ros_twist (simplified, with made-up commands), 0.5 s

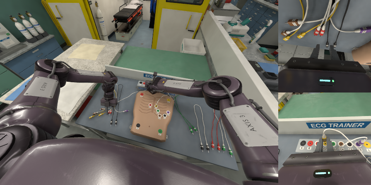R 692 51 126, 81 9 -58, 11 -99 0, 12. L 355 310 53, -57 -11 -82, 18 -98 0, 34. Base. Camera 127 19 717, 58 15 -80, 26 -97 0

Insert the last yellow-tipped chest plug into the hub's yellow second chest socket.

right_twist: {linear: {x: 0.000, y: 0.000, z: 0.000}, angular: {x: 0.00, y: 0.00, z: 0.00}}
right_gripper: {position: 0.000}
left_twist: {linear: {x: -0.004, y: 0.004, z: -0.007}, angular: {x: 0.01, y: 0.01, z: -0.15}}
left_gripper: {position: 0.034}
cmd_vel: {linear: {x: 0.000, y: 0.000}, angular: {z: 0.000}}
